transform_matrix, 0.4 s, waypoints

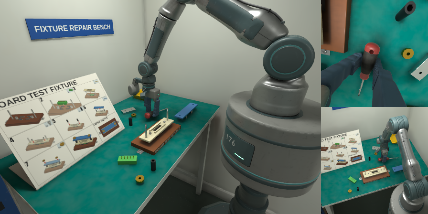R 365 -442 29, 0 -1 -100, 56 -83 0, 32. Base. Camera 589 408 483, -29 -86 -43, -95 32 0
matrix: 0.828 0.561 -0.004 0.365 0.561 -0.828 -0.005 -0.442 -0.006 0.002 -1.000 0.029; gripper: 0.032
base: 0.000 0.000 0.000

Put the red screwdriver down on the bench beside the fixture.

matrix: 0.833 0.553 0.004 0.367 0.553 -0.833 0.000 -0.440 0.004 0.003 -1.000 0.014; gripper: 0.046
